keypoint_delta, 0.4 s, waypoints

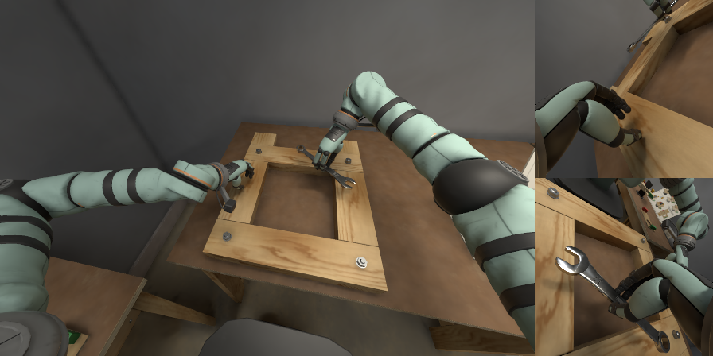R 155 364 374, 0 100 0, -81 0 -58, 13, tips 13 26 104, 18 52 106, 3 52 105. L -79 396 350, 12 95 28, -50 30 -81, 27, tips 13 -19 105, 18 -60 105, 3 -59 105. Base. Camera 458, -3 74 67, 100 3 0

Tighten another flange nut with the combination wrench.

R490485455486500495509500509t501513496i499490497m500495498 L501505500506495511492504487t500492499i500505500m500509500
